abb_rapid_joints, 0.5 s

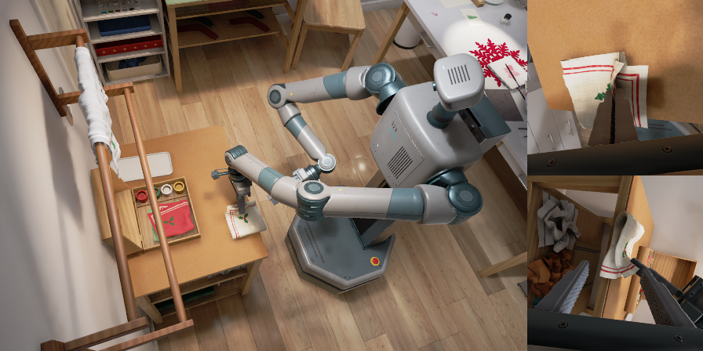R joints 44 36 -111 132 -38 -93 7, 474 -95 34, 91 18 -38, 37 7 93, 79. L joints 84 -17 -118 53 -87 88 71, 610 -88 32, 0 41 -91, -1 -91 -41, 2. Torso joints 708. Base. Camera 898 434 1448, -26 -40 -88, -93 34 13
T_ROB_R: MoveAbsJ [43.9,35.6,-110.8,131.6,-37.6,-93.0,6.9], vmax, fine, tool0;
T_ROB_R: g_MoveTo 79.5;
T_ROB_L: MoveAbsJ [83.7,-17.4,-118.2,52.7,-87.2,88.4,70.6], vmax, fine, tool0;
T_ROB_L: g_MoveTo 2.1;
Set_torso [708.2];
Set_base [0.0,0.0,0.0];

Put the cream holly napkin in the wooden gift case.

T_ROB_R: MoveAbsJ [43.9,35.6,-110.8,131.5,-37.6,-93.0,7.0], vmax, fine, tool0;
T_ROB_L: MoveAbsJ [83.2,-17.9,-118.3,51.8,-87.6,88.8,70.3], vmax, fine, tool0;
T_ROB_L: g_MoveTo 18.1;
Set_base [0.1,0.0,0.0];
